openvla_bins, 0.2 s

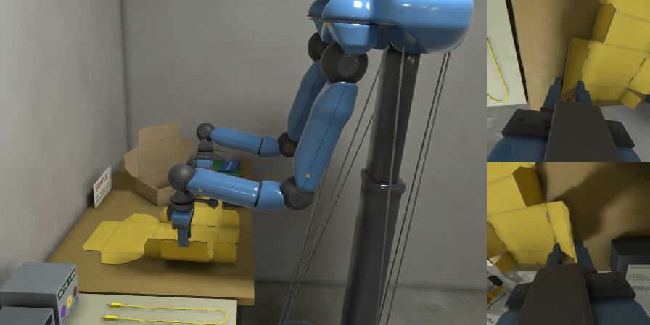R -154 106 1677, -5 99 15, 5 -14 99, 30. L -178 230 1314, -3 85 53, 8 -52 85, 30. Base. Camera 798, 4 -94 -34

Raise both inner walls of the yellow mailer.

138 109 124 127 125 135 91 129 107 125 133 151 142 82 128 128 128
